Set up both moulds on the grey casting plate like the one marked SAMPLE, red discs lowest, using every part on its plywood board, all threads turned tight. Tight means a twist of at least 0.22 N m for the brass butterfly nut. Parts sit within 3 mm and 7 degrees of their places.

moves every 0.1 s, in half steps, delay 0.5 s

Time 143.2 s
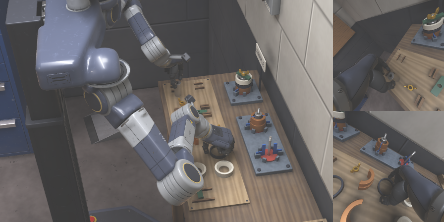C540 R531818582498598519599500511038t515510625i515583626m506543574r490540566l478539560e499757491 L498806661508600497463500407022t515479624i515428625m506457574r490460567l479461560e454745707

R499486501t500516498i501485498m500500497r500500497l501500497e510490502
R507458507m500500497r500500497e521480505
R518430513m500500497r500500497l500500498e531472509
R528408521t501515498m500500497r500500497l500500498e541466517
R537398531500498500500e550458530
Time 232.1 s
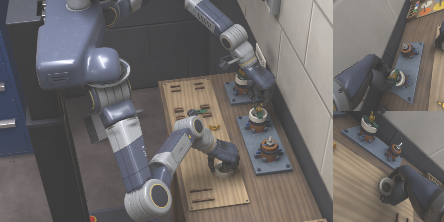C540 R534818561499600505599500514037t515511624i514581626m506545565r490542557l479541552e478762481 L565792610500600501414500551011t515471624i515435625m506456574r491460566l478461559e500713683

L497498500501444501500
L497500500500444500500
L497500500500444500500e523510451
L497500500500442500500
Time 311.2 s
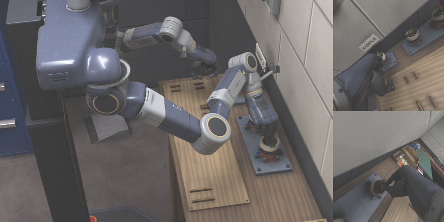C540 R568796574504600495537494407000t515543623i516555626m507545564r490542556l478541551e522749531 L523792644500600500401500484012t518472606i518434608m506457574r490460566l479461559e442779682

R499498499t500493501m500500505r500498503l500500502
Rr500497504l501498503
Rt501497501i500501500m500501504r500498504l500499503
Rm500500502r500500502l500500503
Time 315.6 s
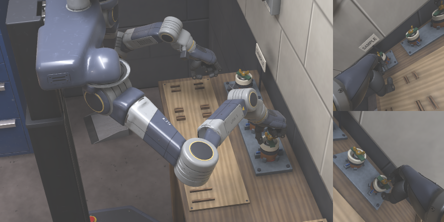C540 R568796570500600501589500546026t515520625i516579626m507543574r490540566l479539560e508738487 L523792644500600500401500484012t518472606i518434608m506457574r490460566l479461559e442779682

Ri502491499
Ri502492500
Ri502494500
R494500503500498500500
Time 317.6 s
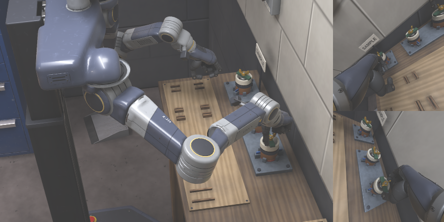C540 R572797571500600500554500584025t515520625i516577625m507543574r490540566l479539560e510736489 L523792644500600500401500484012t518472606i518434608m506457574r490460566l479461559e442779682

R469500502500482500500i501492500
R468500516500480500500i502492499
R474500528499478501500i502494499
R486500532500478503500
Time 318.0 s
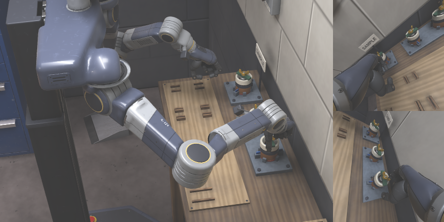C540 R570797565500600500542500591027t515519625i513580626m507543574r490540566l479539560e507737486 L523792644500600500401500484012t518472606i518434608m506457574r490460566l479461559e442779682

R501502533501480501500
R512502530500480500500i501503501
R523502525497480500500i500505501
R529500516499480501500i500506501e533494543
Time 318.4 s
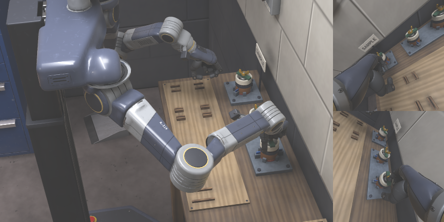C540 R566797566500600500529500596022t515519625i515570625m507543574r490540566l479539560e506739486 L523792644500600500401500484012t518472606i518434608m506457574r490460566l479461559e442779682

R532498502500482500500i499506501e527492538
R533498491501482499500i499506501
R526498481501482499500i498505500
R519500474499482499500
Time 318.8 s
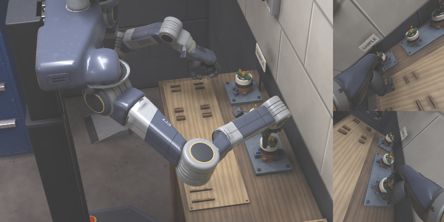C540 R568797572499600500514500599021t515519625i516569625m507543574r490540566l479539560e512740493 L523792644500600500401500484012t518472606i518434608m506457574r490460566l479461559e442779682

R509500469499482499500i499499499
R498500469500482500500
R487500474500482500500i500494500
R476498481500482500500i501493500
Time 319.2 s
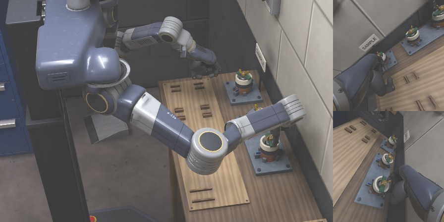C540 R574797571499600500499500600025t515520625i516577626m507543574r490540566l479539560e516739500 L523792644500600500401500484012t518472606i518434608m506457574r490460566l479461559e442779682

R471498492499480501500i501492500
R465498500499480501500i502492499
R473488504499486501500
R483478505t500504500i501494500e508482503
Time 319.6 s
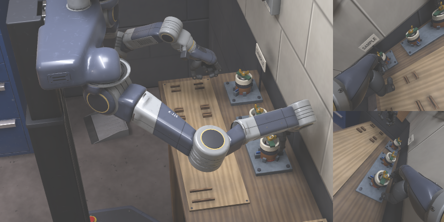C540 R575797565500600500486500599027t515519625i513580625m507543574r490540566l479539560e517739501 L523792644500600500401500484012t518472606i518434608m506457574r490460566l479461559e442779682

R494476525500498500500t500505500i500497501
R500482544t500505500i500498501
R501490551t500505500i500499501
R500496544t500502499
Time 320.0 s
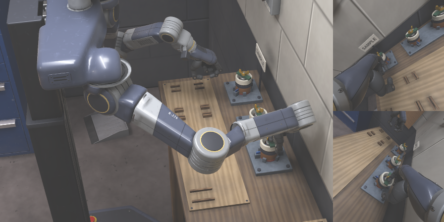C540 R571796564500600500474500597022t515519625i515569624m507543574r490540566l479539560e516739500 L523792644500600500401500484012t518472606i518434608m506457574r490460566l479461559e442779682

R499504525t500510498i501490498m500500499r500500499l500500499
R498512507t500503500i500499500m500501500r499500500l500500499
R497518500t501507499i501493498m500500499r500500499
R497518497t500498501i499504501m500500501r500500501l500500501
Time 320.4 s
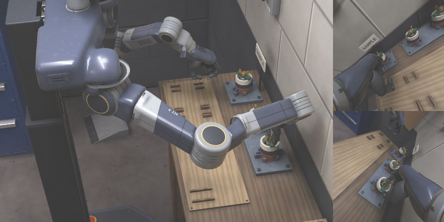C540 R571793572500600500474500596015t515525625i515566626m507543574r490540566l479539560e519736504 L523792644500600500401500484012t518472606i518434608m506457574r490460566l479461559e442779682

R499512499
R499506499i499505501
R497502500
R497500500
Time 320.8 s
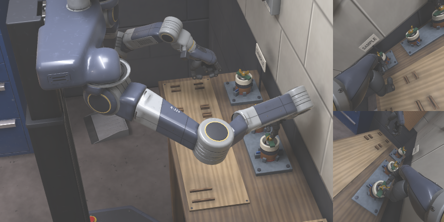C540 R571795575500600500474500596007t515531624i516561625m507544573r490540566l479539559e520738506 L523792644500600500401500484012t518472606i518434608m506457574r490460566l479461559e442779682

hold
hold
R497498500500522500500e493496481
R497498500500542500500
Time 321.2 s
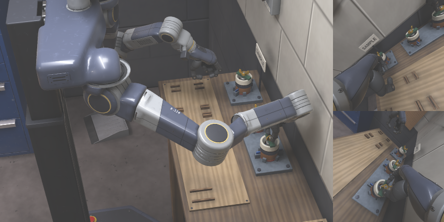C540 R571797575500600500474500596010t515529625i515564625m507543574r490540567l478539560e520739506 L523792644500600500401500484012t518472606i518434608m506457574r490460566l479461559e442779682

R497498497500550500500
R497498500500550500500
R497498500501550499500
R499500501501552499500e484488468
R497500500500552500500
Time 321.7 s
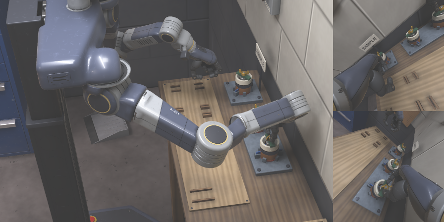C540 R571797575500600499489501599010t515529625i515565625m507543574r490540567l478539560e518739502 L523792644500600500401500484012t518472606i518434608m506457574r490460566l479461559e442779682

R497498500500550500500
R497498500500550500500
R497498500500552500500e503466492
R497498500500552500500t504501500
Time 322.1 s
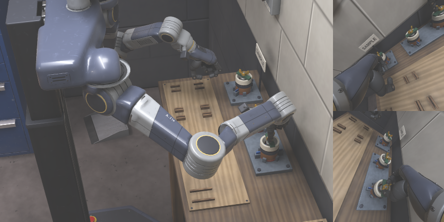C540 R571797575500600500527500596010t515528625i515565625m507543574r490540567l478539560e513738494 L523792644500600500401500484012t518472606i518434608m506457574r490460566l479461559e442779682

R497500500500552500500
R499500501500552500500t505501500
R497498500500552500500t506501500
R497498500501552501500
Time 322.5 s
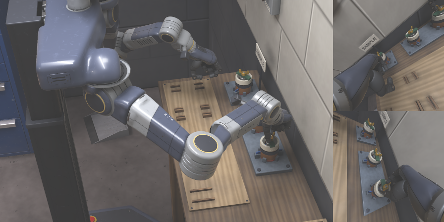C540 R571797575500600500561500579011t512528624i515565626m507543574r490540567l478539560e512732491 L523792644500600500401500484012t518472606i518434608m506457574r490460566l479461559e442779682

R499498501500552500500t507502499i499499499e512514522
R499498501500554500500t508502499i499498499
R497498500500554500500
R497498500500552500500t506502500e519512537
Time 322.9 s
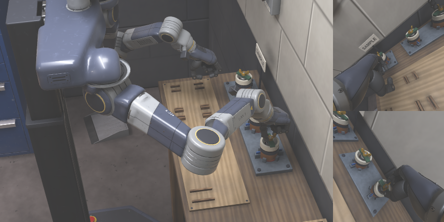C540 R571797575500600500586500551011t512528624i516566626m507543574r490540567l478539560e513731492 L523792644500600500401500484012t518472606i518434608m506457574r490460566l479461559e442779682

R497498500500552500500t505508499i501493498m500500499r500500498l500500498
R497498500499554501500t505515497i502486496m500500497r500500497l501500497
R497498500499554501500t506520495i502481494e521510549
R496498498500554500500t507518495i501483494m500500497r500500497l501501497
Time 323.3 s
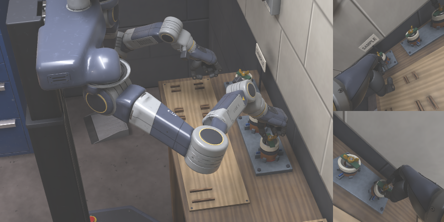C540 R571797575500600501599500515011t512528624i516565625m507543574r490540567l478539560e516735497 L523792644500600500401500484012t518472606i518434608m506457574r490460566l479461559e442779682

R496498498500550500500t508513497i501486496m500500497r500500497
R493498498499532501500t508506499i500491498m500500497l501500498
Rt510503500i500494498m500500497r500500497l500500498
R494498497t509500501i499496499m500500497l500500498
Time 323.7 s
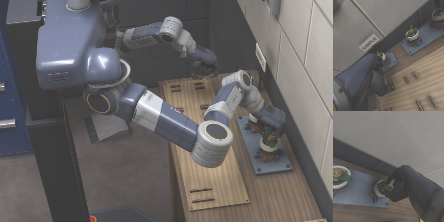C540 R571797575500600501597500477006t508532623i517563625m507543572r490540564l479539557e520737506 L523792644500600500401500484012t518472606i518434608m506457574r490460566l479461559e442779682

Rt509500501i499495499m500500497r500501498
R493498498499504501500t509497501i498498499m500501499
R493498498499518501500i498499499m500500501r500501501l500500501
R494500497499532501500t509497501m500500503r500501502l500500502e509500530
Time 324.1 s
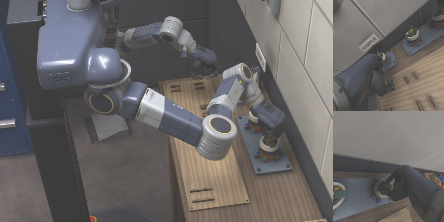C540 R571797575501600501590500456003t506535622i517563625m507543568r490540561l479540555e522739512 L523792644500600500401500484012t518472606i518434608m506457574r490460566l479461559e442779682

R493498498501538501500t509497502i498499500m500500504r500500503l500500503
R493498498500536500500t509499502i498498500
R493498498499524501500t509498502i498499500r500500502
hold
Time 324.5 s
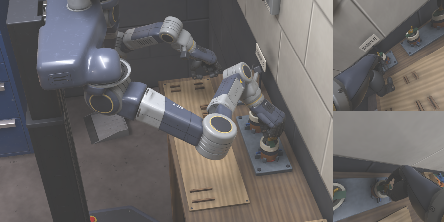C540 R571797575501600500587500451005t506534622i517563625m507544566r490541559l479540554e522739513 L523792644500600500401500484012t518472606i518434608m506457574r490460566l479461559e442779682

Rm500500501l501499501
R496498498500500500500i498500499
Rr500500501
Rm500500501
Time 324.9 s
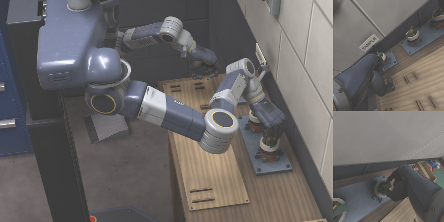C540 R572797575501600501575499434006t505533623i517564626m507544570r490541562l478540556e524740519 L523792644500600500401500484012t518472606i518434608m506457574r490460566l479461559e442779682

hold
hold
R496498498500464500500t511498501i499500500
R496498498500424500500t510496501i498502500m500500501r500499501l500500501e483486430
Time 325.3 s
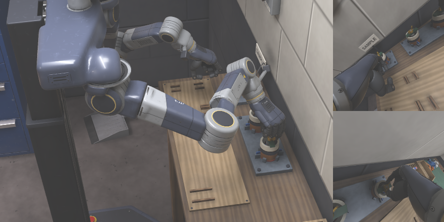C540 R572797575502600501575499434006t505532623i517564625m507544571r490541563l479539557e524740519 L523792644500600500401500484012t518472606i518434608m506457574r490460566l479461559e442779682

R499496499500410500500t509494501i499504500m499500502r500500502l500500502
R496494498500416500500t505494501i499505501e474480426
R485482490t503495500m500500502r499500501
R471470478500504500500t501497500
R446474463501538501500
